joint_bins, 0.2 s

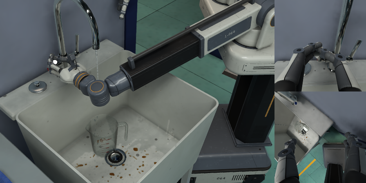R joints -15 106 33 9 -84 111, 548 8 461, 30 25 -92, -4 -96 -28, 126, tips 0 -75 146, 12 74 147, -12 74 147. L joints 27 78 249 93 -77 -13, 796 280 429, 65 -76 1, -76 -65 -1, 0, tips 0 -2 142, 12 -3 145, -12 -9 147. Torso joints 603. Camera 597 1243 1140, -8 -74 -67, -100 7 4

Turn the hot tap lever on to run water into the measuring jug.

128 128 128 128 128 128 255 128 128 128 128 128 128 128 128 128 132 124 127 128 124 124 0 128 128 128 128 128 128 128 129 128 128
